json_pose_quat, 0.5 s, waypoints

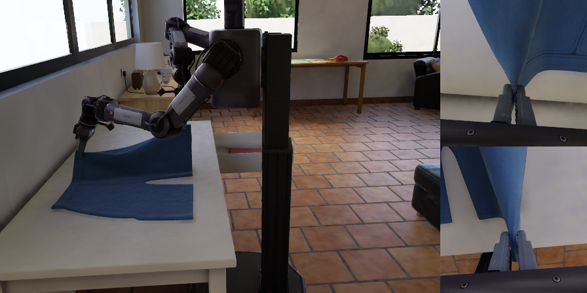R 270 -60 362, -1 0 -100, 18 -98 0, 10. L 677 60 275, 34 7 -94, -18 98 0, 5. Base. Camera -71 1441 771, 12 -94 -31, -99 -12 -2
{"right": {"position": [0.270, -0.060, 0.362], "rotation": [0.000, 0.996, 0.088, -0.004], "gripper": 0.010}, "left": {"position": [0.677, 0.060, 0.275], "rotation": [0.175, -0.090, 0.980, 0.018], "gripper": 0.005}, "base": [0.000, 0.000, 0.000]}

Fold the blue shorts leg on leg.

{"right": {"position": [0.268, -0.046, 0.367], "rotation": [0.002, 0.996, 0.085, 0.001], "gripper": 0.006}, "left": {"position": [0.677, 0.065, 0.277], "rotation": [0.173, -0.094, 0.980, 0.022], "gripper": 0.000}}
